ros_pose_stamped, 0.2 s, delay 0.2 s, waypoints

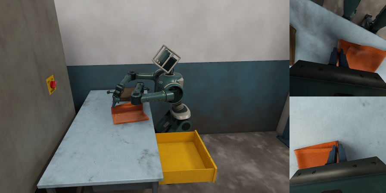R 559 -34 896, 35 -10 -93, 15 -98 16, 7. L 289 -70 900, -3 -23 -97, -15 96 -22, 7. Base. Camera 448 1542 1686, -11 -91 -41, -99 13 -1
right_pose: {position: {x: 0.5589, y: -0.0337, z: 0.8956}, orientation: {x: 0.979, y: 0.090, z: 0.172, w: 0.065}}
right_gripper: {position: 0.0074}
left_pose: {position: {x: 0.2889, y: -0.0701, z: 0.8996}, orientation: {x: 0.072, y: -0.991, z: 0.113, w: 0.025}}
left_gripper: {position: 0.0072}
base: {forward: 0.0000, left: 0.0000, turn_left: 0.000}

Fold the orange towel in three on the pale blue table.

right_pose: {position: {x: 0.5514, y: 0.0141, z: 0.8929}, orientation: {x: 0.974, y: 0.098, z: 0.183, w: 0.092}}
right_gripper: {position: 0.0052}
left_pose: {position: {x: 0.2814, y: -0.0183, z: 0.8976}, orientation: {x: 0.071, y: -0.986, z: 0.147, w: 0.026}}
left_gripper: {position: 0.0053}
base: {forward: 0.0001, left: -0.0001, turn_left: 0.000}
